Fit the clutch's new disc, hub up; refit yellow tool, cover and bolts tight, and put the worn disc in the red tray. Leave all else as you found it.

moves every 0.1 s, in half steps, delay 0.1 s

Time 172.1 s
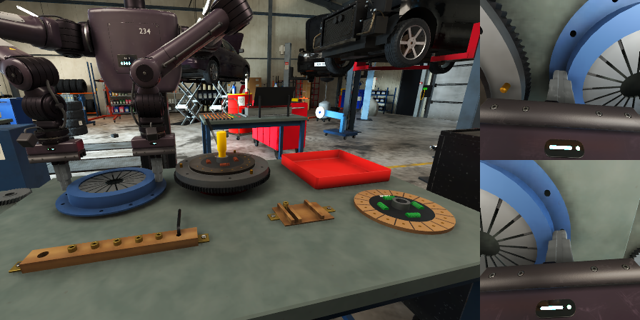C517 R381560394500600501403501477000e319450405 L439560408500600500403500476000e494446431

R529492505 L473490496
R529490505 L473490496
R528490507 L472490493
R529492505 L472492493
R529494505 L474496494
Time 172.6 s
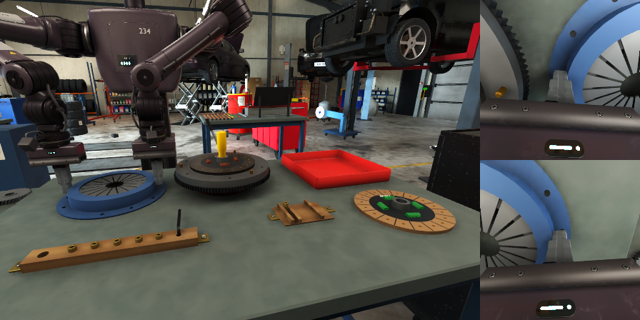C517 R381562394500600501403501477000e320451405 L439562408500600500403500476000e494447431

R529498505 L474500494
R529500505
hold
hold
R519500502501500494500 L482500496497502505500
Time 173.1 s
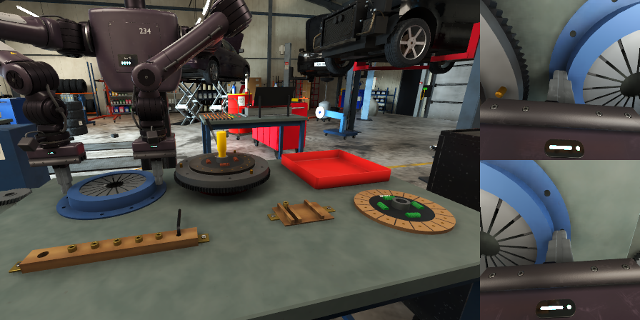C517 R381562394501600501403501477000e320451405 L439562408499600500403499476000e494447431

R511500501499500497500 L492500498499502502500
R503498499498500499500 L500498500499502502500
R496496498498500499500 L505496503499500502500
R494482499 L507484503
R496460503 L505464504500500500500
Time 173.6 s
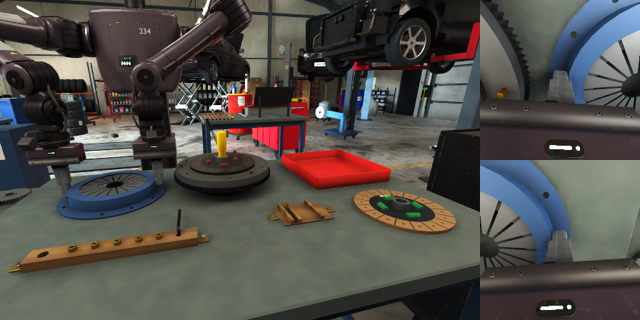C517 R380561394500600500403500477000e319450405 L440561408500600500403500477000e494446432

R500426504 L500436504
R505398504500500500540e488450512 L500412504500500500540
R517390506500500500540e503444508 L507404503500500500540
R535396510500500500540 L517406506500500500540
R561416516502500501540 L533414509500500500540
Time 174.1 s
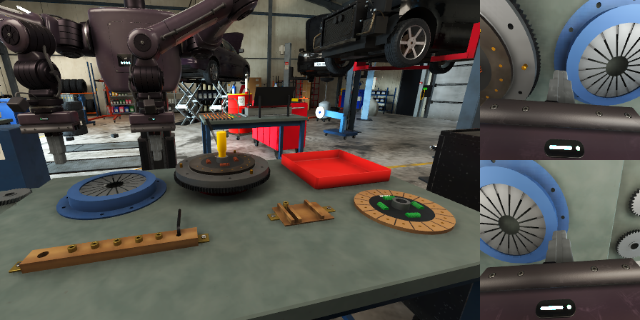C517 R383536395501600500403501477004e316438408 L441539408500600500403500477005e500433437

R584434520501500503540e577448479 L552424512500500500540e541452548
R598450522501500503527e595450477 L570438516500500500532
R602462524e596470479 L576452521
R583472522e573484486 L566466520
R557480516e555482495 L544476514
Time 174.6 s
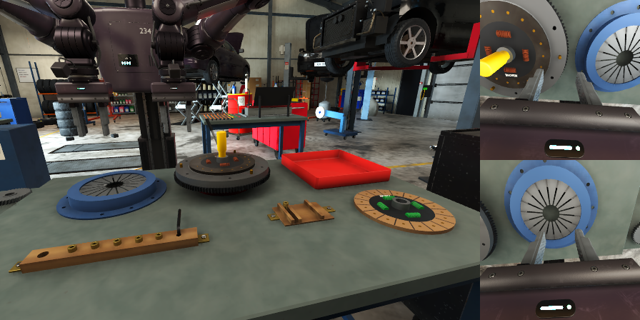C517 R406523400499600500403499477046e335429403 L457524412500600499403500477051e511425450

R525490508e529486500 L519488507
R503496504e506494501 L504496502
hold
hold
hold
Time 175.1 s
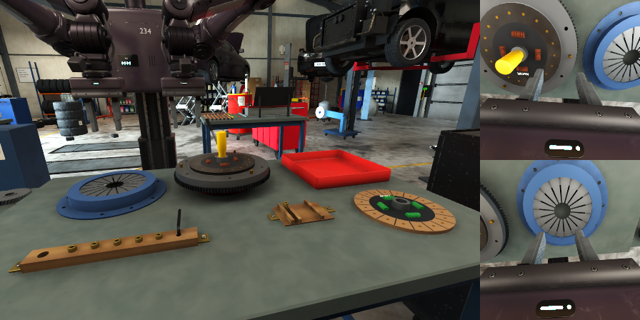C517 R411521401500600500403500477046e342426403 L461521413500600500403500477051e515424456

hold
R501500503
hold
hold
hold
B500503500
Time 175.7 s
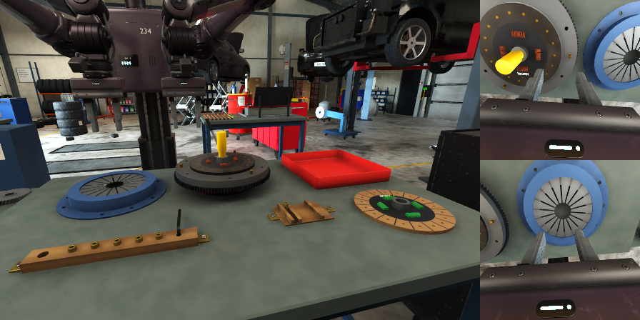C517 R412522401500600500403500477046e343426403 L461522413500600500403500477051e515424456

B500509500
B500519500
B500529501
B500537501
B500544501
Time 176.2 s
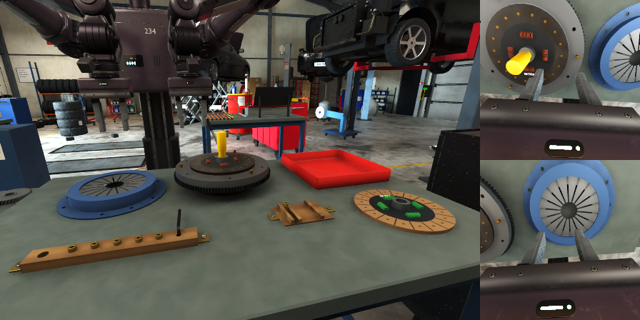C517 R418522402500600500403500477046e350426405 L468521414501600500403501477051e523424457

B499550501
B499554501
B500556501
B500558501
B500557501
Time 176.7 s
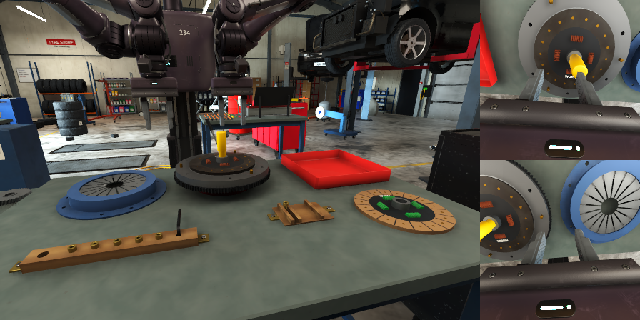C517 R447521410500600500403500477046e378426411 L496521422500600500403500477051e550424465

B500554501
B500550501
B499545501
B499538500
B500531501
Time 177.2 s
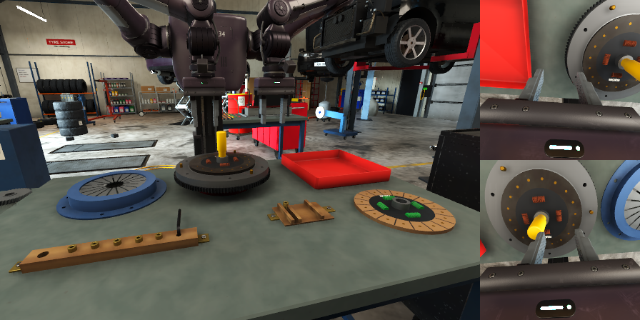C517 R479521418499600500403499476046e410426419 L528522430499600500403499476051e582424473

R490500497 B500521500
B500510500
hold
hold
hold
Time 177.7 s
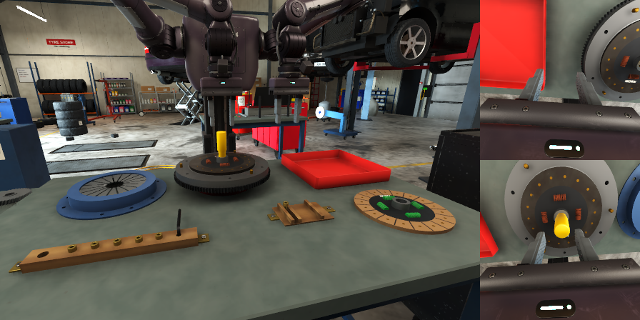C517 R486522419499600500403500476046e416426421 L535522431500600500403500476051e588424474

hold
hold
hold
hold
L496498503
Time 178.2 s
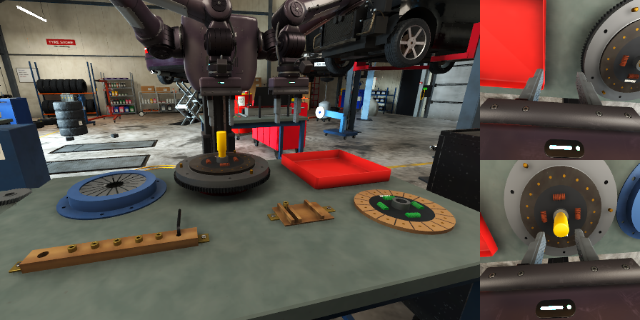C517 R485521419499600500403500476046e416426421 L535522432500600500403500476051e588424475

hold
hold
R497514501
R496530500
R496538500
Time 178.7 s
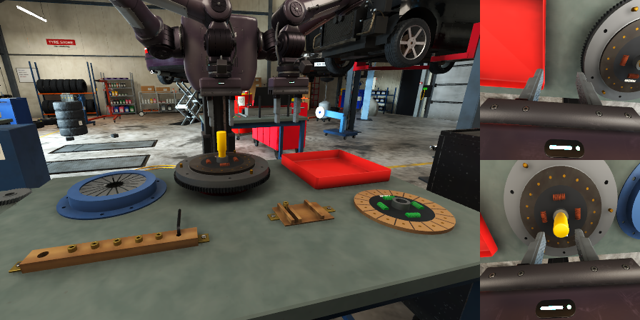C517 R485523419500600500403500476046e416427420 L535521432500600500403500476051e588424475

R497538501498500499500
R496534503
R498524504
R499510502
hold
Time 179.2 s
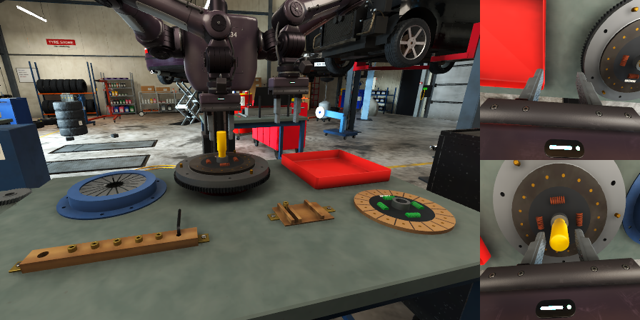C517 R485532419500600500403500476046e418432418 L535522432500600500403500476051e588424475

hold
R498500504500500500460
R498500504500500500460
R499500502500500500460
hold
R497498501500500500460
R496498503500500500472
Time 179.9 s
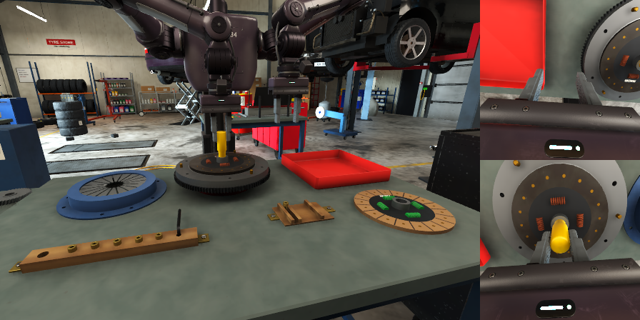C517 R485533419500600500403500476027e418432418 L535522432500600500403500476051e588424475

hold
hold
R499498502
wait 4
R496498503
R495498502
hold
hold
